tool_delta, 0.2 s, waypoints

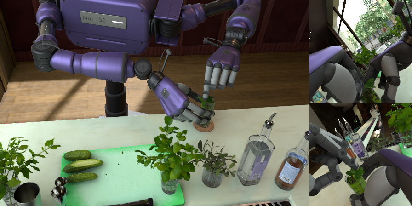R 270 884 1032, 87 49 11, 12 1 -99, 68, tips 26 35 217, 42 129 219, 11 129 219, -17 71 115, -37 68 104. L 262 800 1019, -23 83 -51, 35 56 75, 0, tips 37 -77 141, 30 -84 218, 11 -76 130, -17 -70 116, -39 -68 104. Camera 987, 3 64 77, 100 -4 0

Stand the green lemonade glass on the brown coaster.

R500500499500500500505t500496500i500504500m500504500r500500500l500500500 L500500500501500501500t500500500i500500500m500500501r500500500l500500500
